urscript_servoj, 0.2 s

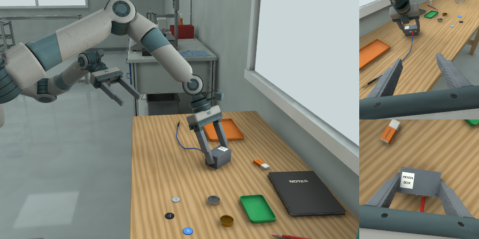R joints 116 13 135 88 26 22 42, 535 -723 28, -5 -46 -88, -100 9 1, 80. L joints 60 -4 -59 100 -116 60 -4, 497 -336 166, 0 -89 -46, -100 1 0, 77. Torso joints 651. Camera -343 -1240 578, 73 57 -38, 62 -79 0
servoj([2.0290, 0.2286, 2.3499, 1.5427, 0.4492, 0.3865, 0.7395]) # right
rq_move(96) # right
servoj([1.0395, -0.0667, -1.0344, 1.7440, -2.0187, 1.0557, -0.0768]) # left
rq_move(101) # left
set_torso([0.651])

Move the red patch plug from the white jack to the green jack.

servoj([2.0281, 0.2280, 2.3498, 1.5426, 0.4486, 0.3885, 0.7399]) # right
rq_move(116) # right
